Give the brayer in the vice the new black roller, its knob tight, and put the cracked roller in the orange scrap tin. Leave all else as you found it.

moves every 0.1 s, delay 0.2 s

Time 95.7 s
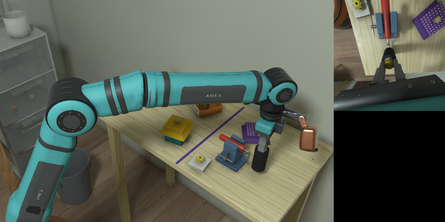C540 R573699442500600500558500581023

hold
hold
hold
R499498500500502500520
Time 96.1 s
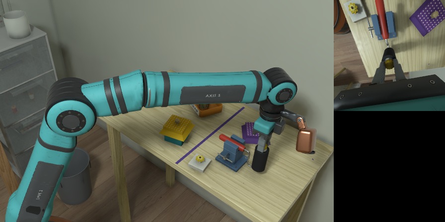C540 R573699443500600500565500576023

hold
hold
hold
R499498500500500500500
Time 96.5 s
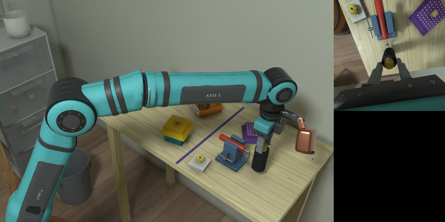C540 R573699443500600500566500575043

R498491500
R498481500
R498467500
R499458501
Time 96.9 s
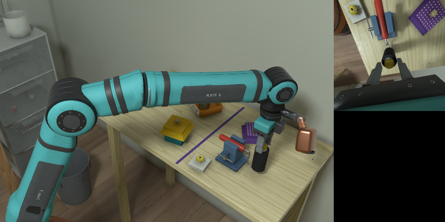C540 R573696442500600500566500575043

R499456501
R499460501
R499469500
R499478500
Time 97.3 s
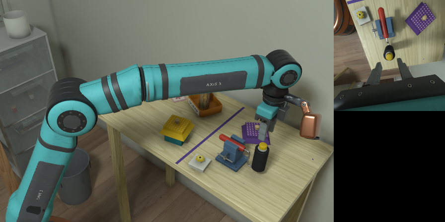C540 R573682443500600500566500575043

R498488500
R498494500
hold
hold
